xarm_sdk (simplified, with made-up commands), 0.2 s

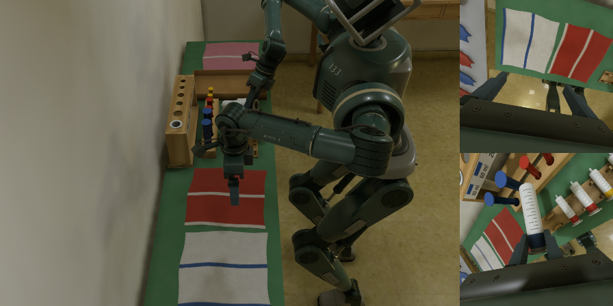R 359 -116 174, 38 20 -90, -41 -84 -36, 30. L 394 367 301, 0 0 -100, 0 -100 0, 110. Base. Camera 346 1184 1195, 5 -72 -69, -100 -3 -4
right.set_servo_cartesian([359.2, -115.6, 174.2, -158.5, -13.7, -31.2])
right.set_gripper_position(232)
left.set_servo_cartesian([394.1, 367.4, 301.4, -180.0, 0.0, 0.0])
left.set_gripper_position(850)
base.move(0.0, 0.0, 0.0)

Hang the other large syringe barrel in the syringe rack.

right.set_servo_cartesian([370.3, -114.5, 191.0, -154.6, -8.0, -38.0])
right.set_gripper_position(194)
left.set_servo_cartesian([394.2, 367.4, 301.4, -180.0, 0.0, 0.0])
